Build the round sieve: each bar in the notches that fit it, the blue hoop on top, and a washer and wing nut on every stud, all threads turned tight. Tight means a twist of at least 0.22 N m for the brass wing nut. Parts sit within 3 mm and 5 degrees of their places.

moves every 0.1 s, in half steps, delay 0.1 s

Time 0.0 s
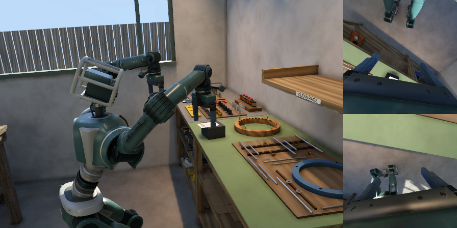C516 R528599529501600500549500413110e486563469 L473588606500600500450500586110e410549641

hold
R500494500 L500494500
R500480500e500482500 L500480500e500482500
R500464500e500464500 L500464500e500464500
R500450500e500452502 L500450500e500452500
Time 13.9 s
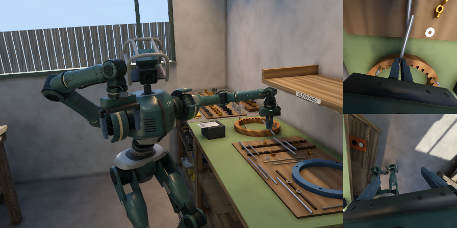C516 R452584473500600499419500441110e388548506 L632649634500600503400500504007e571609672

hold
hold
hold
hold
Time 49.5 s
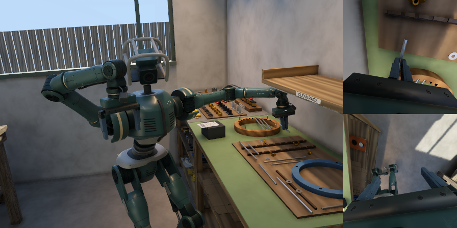C516 R452584472500600499419500441110e388548506 L652647627514599502401514496007e580599661

L511494606503508488500
Re500500500 L501494608503506490500e459518551
L493494607505506490500e455522551
L482496595505506490500e451522551
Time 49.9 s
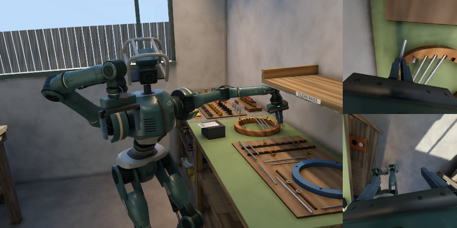C516 R452584472500600499419500441110e388548506 L653646649522597504402522502007e573601671

L477498580503506492500e453516545
L481508551502504494500
L492518525
L498516506502500500500
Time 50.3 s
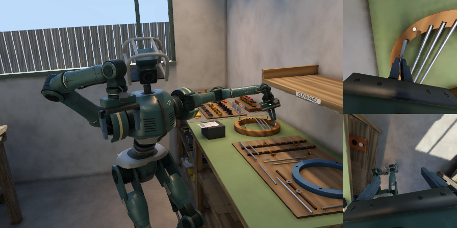C516 R452584472500600499419500441110e388547506 L649647663528596505404528506007e563605681

hold
hold
hold
hold
L498510500498500500500
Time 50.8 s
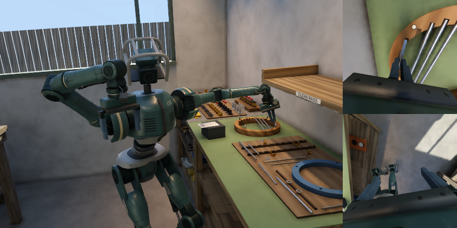C516 R452584472500600499419500441110e388547506 L649648664528596506404527506007e563605681

L498520502
L498522500496502500500
L500514498492502500500
L500508498490500501500
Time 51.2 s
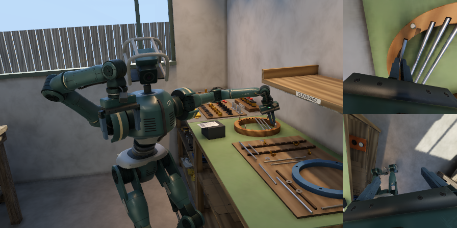C516 R452584472500600499419500441110e388547506 L649652664528596503404527506007e562605681

L500506498490500501500
L500504498
hold
hold
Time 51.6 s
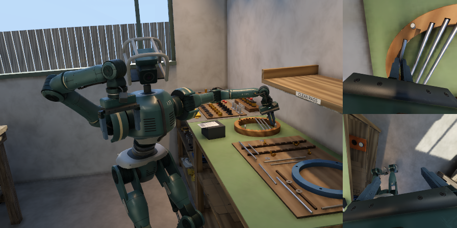C516 R452584472500600499419500441110e388547506 L649653663528596498404528505007e561606682

hold
hold
L500502500500500502510
L500502500500500502505
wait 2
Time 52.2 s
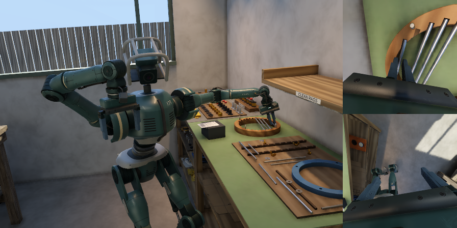C516 R452584472500600499419500441110e388547506 L649653663527596498404527505012e561606682

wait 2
L502486500
L500470498
L491462487
L478466469500498502500
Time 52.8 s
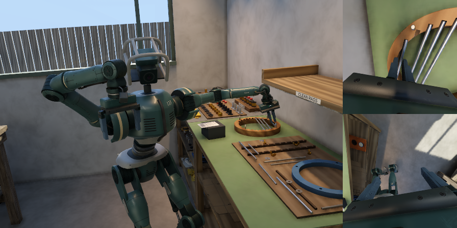C516 R452584472500600499419500441110e388547506 L648649663527596498404527505012e562605682

L463472446500496506500e500504500
L451478425499494508510e502508498
L442486409499494508500
L438496406499494510500
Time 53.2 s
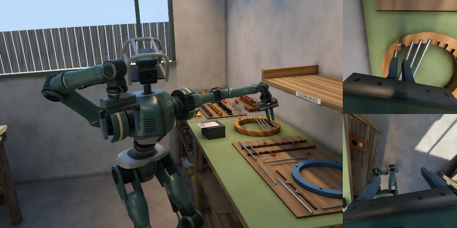C516 R452584472500600499419500441110e388548506 L641643651523597499403523501016e562606682

L436512404499494510500
L436524406499494510500
L436528406499496510500e517500485
L438524406499496510500
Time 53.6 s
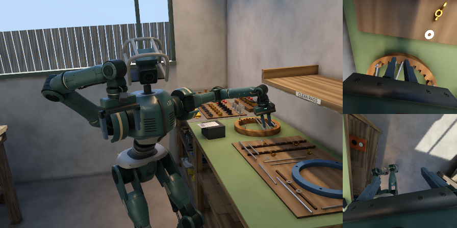C516 R452584472500600499419500441110e388547506 L628646631517599500402517497022e563605681

L438518404499494510500
L434512402499494510500
L434506404499494510500
L434504402499494510500
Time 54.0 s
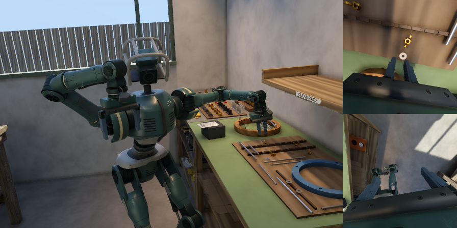C516 R452584472500600499419500441110e388548506 L615649611511599500401511494022e569603675

L434502402499494510500
L436500404499494510500
L438500410499494510500
L447500419501496510500
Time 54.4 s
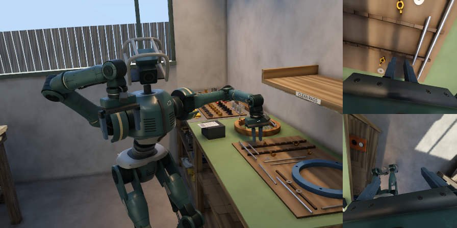C516 R452584472500600499419500441110e388548506 L602650591504600500401504489022e578600664

L460500438500496506500
L473500460500498504500
L485500481
hold
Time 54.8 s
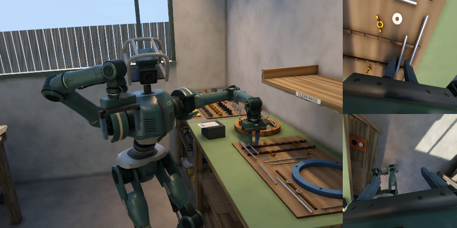C516 R452584472500600499419500441110e388548506 L594649579500600500401500487022e584598653

hold
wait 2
L502512502
L502524502498498500500
L502530502
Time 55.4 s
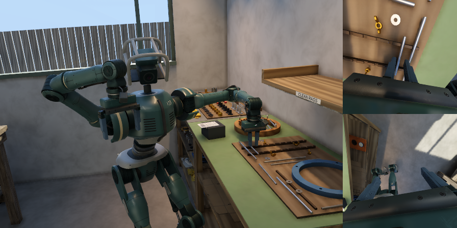C516 R452584472500600499419500441110e388548506 L594650579500600500401500487022e584598653

L500526502
L500516500
hold
hold
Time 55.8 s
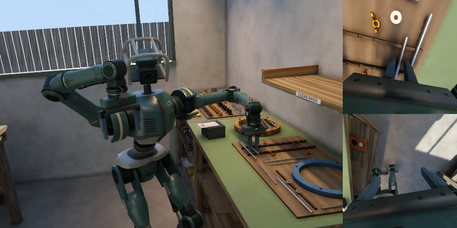C516 R452584472500600499419500441110e388548506 L594655579500600499401500486022e584599654

L500500500500500500478
hold
hold
hold
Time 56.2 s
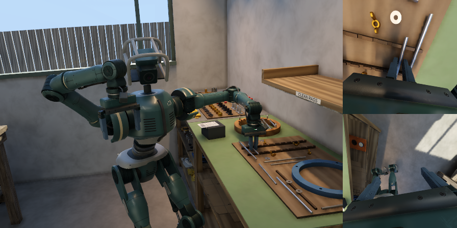C516 R452584472500600499419500441110e388548506 L594655579500600499401500486010e584599653

hold
hold
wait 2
L500480506
L499464516500502502500
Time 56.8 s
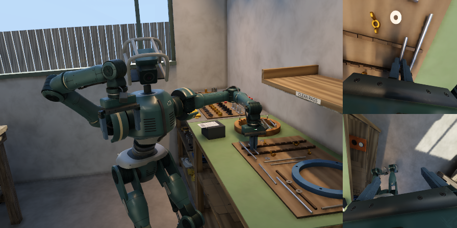C516 R452584472500600499419500441110e388548506 L594655579500600499401500486007e584599654

L495464544502504504500
L491480575502504506500
L488490597502504508500
Re500500500 L489494609503506510500e443522582
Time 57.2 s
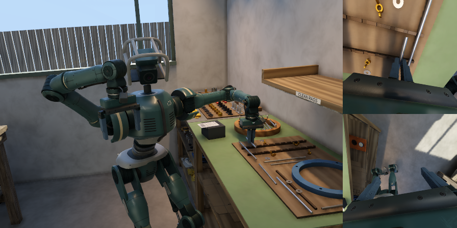C516 R452584472500600499419500441110e388548506 L593649590497600500401497488007e580599661

L489494611505506512500e437530578
L491496611505506510500
L493496611505506510500
L497496610503506510500e429504558
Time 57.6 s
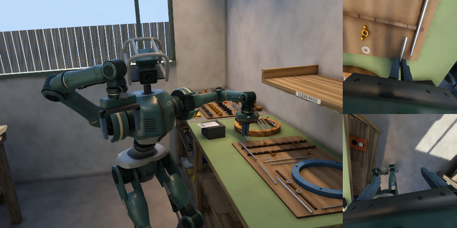C516 R452584472500600499419500441110e388548506 L590648613490599502401490493007e567604677

L499494610503506510500e429478554
L503494610505506510500e435458546
Re498498500 L507494610505506510500e440450536
L513496611503506510500e444440528
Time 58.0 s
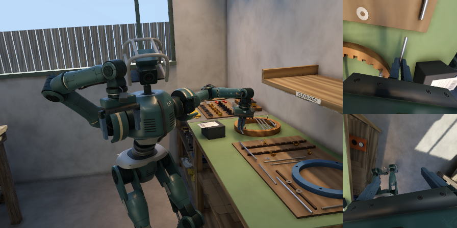C516 R452584472500600499419500441110e388548507 L590647636482598505402483497007e552602688

L519496609503506510500e459434515
L529494604503506510500e476436503
L536494592502506508500e494456496
L537498578502506508500e508482494
